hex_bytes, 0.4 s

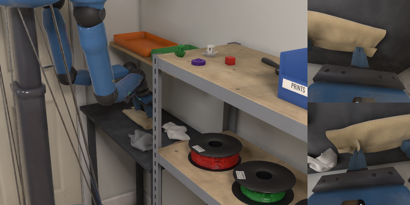R -20 855 2036, 26 95 16, -51 -1 86, 2. L -86 862 2153, 16 98 10, -51 0 86, 0. Base. Camera 899, 0 36 93, 100 0 0

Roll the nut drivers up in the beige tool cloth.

7BD7FC81280189C803F7D7C07F881880E8887FEF23800800800
